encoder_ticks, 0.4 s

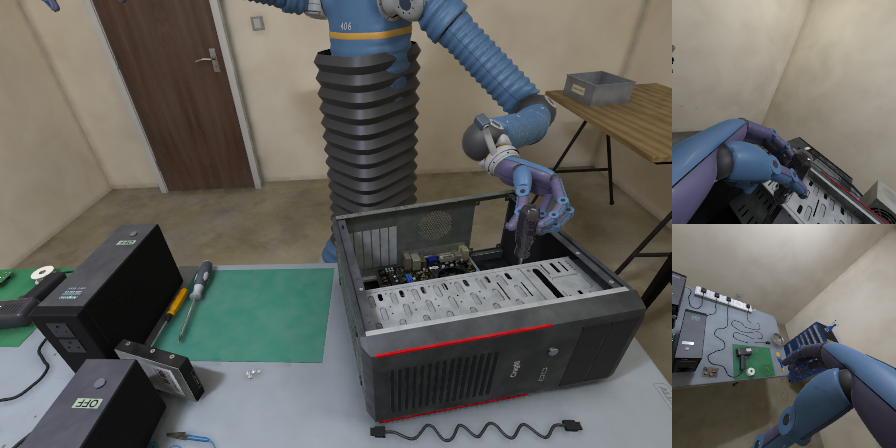R joints 106 19 -83 75 -109 85 -124, 869 12 629, 0 0 -100, 100 0 0, 116, tips 15 -27 139, 23 111 142, 6 111 142, -11 112 137. L joints -22 44 32 108 -14 -61 140, 516 901 243, 84 39 -37, 40 -91 -4, 28, tips 13 -19 145, 24 -62 142, 7 -62 142, -10 -36 58. Torso joints 468. Camera 1057 1096 598, -50 -67 -55, -76 64 -9
3255,2261,1101,2896,807,3010,632,116,15,-27,139,23,111,142,6,111,142,-11,112,137,1800,2553,2407,3273,1887,1352,3643,28,13,-19,145,24,-62,142,7,-62,142,-10,-36,58,468

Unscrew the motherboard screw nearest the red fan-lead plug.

3254,2262,1101,2896,807,3008,631,116,15,-27,139,23,111,142,6,111,142,-11,111,137,1578,2658,2509,3206,2124,1751,3569,13,16,-35,145,22,-52,138,6,-52,138,-10,-36,58,468
